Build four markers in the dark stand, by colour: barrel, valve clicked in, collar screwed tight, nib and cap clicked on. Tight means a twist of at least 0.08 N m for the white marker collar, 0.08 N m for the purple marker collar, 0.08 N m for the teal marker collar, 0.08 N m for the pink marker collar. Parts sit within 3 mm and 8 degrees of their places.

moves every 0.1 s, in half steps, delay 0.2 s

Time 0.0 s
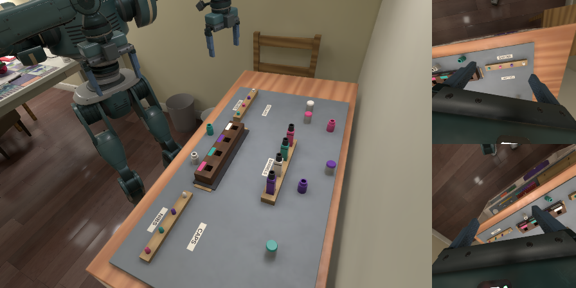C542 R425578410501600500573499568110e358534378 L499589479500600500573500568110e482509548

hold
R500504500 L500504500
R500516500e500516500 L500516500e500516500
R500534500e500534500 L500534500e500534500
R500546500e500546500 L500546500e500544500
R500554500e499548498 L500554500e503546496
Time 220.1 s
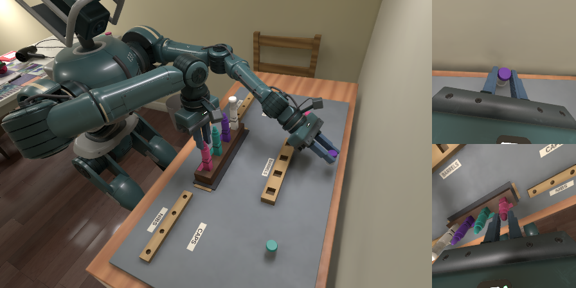C542 R481612380500600500435500424023e420558337 L569627376570553452443501418025e497589471

R502484499 L411460541500502500500
R503468496499500498520 L408462540500502500500
R510462484497498499500 L408462540501504502500
R521466468496496497500 L407462541e502470552
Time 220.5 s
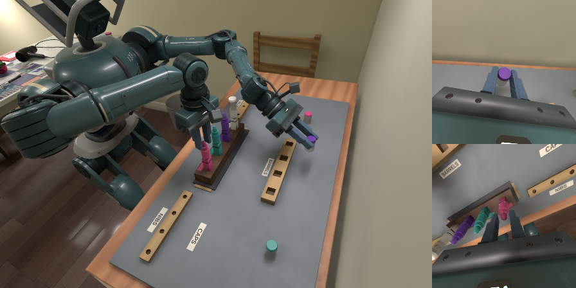C542 R482610379500600500435500424023e419557337 L552618384569553451442501419025e500583486

R536490444496492495500 L408462540e499464545
R550514422494490492500 L408462539500502500500e497470537
R556534412494488492500 L408462539
R557540414493488490500 L408462540501502502500
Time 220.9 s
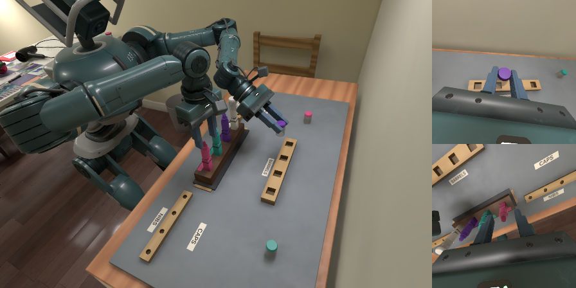C542 R487605371503600498438500422043e420558337 L533610393568553449440500420025e500577497

R555546415493490490500 L408462540503504501500
R556546412495490489500 L408462540
R556546412495488489500 L409470538
R556546412493488490500 L418482536501502502500
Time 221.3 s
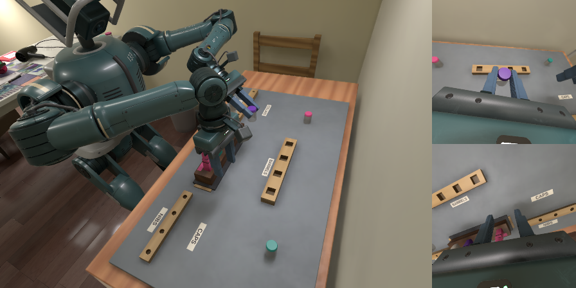C542 R499614352510599494444500417043e422565335 L513601401567553448438501421025e499571502

R557546414493488490500 L441504525
R558546416493488490500 L470520512
R554544417493490490500 L490520502
R550540424494490492500
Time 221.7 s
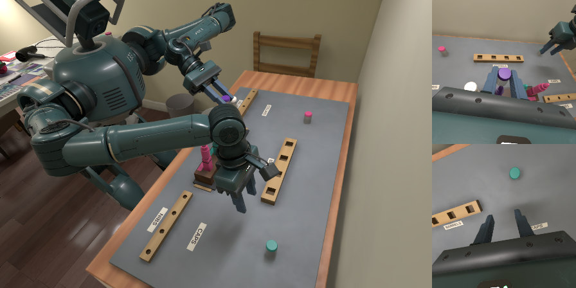C542 R509622336516598492451501413043e426570337 L499599408566553447437500422025e498569503

R538532445497492493500
R525526468497496495500
R513514485498498496500
hold
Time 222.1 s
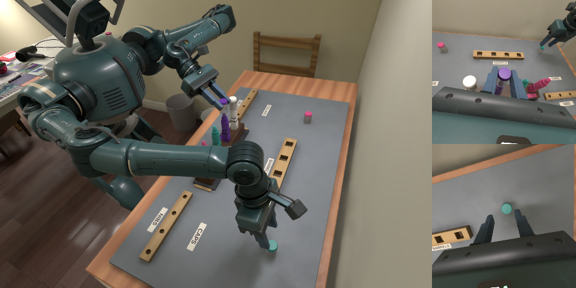C542 R520631320522597490457500410043e435580344 L498601408566553447437500422025e499570502

hold
hold
R498510501500500500495 L499508498
R498518501 L499518498
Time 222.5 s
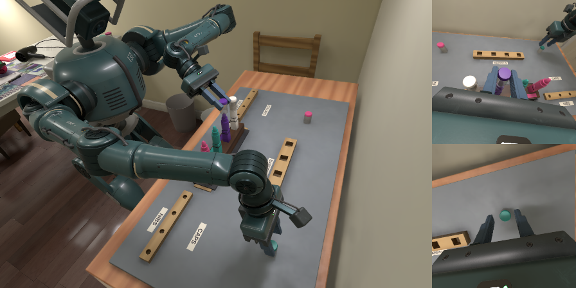C542 R521632319523597489458500409043e436581345 L498601408566553447437500422025e499570502

R498528501 L499522498
R500532500 L500520500
R500530500 L500516500
R500522500500500500476 L500512500
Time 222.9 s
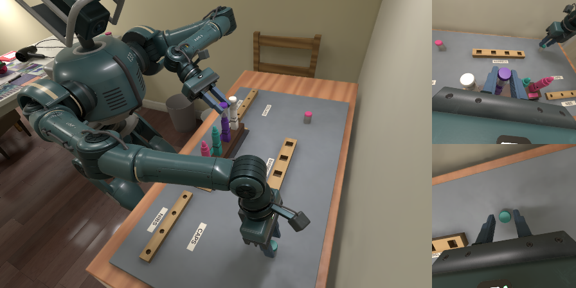C542 R521637319523597490458500409038e435583344 L498605408566553447437500422025e499572501

R498512501 L500512500
L500512500
R500502500
R500500500
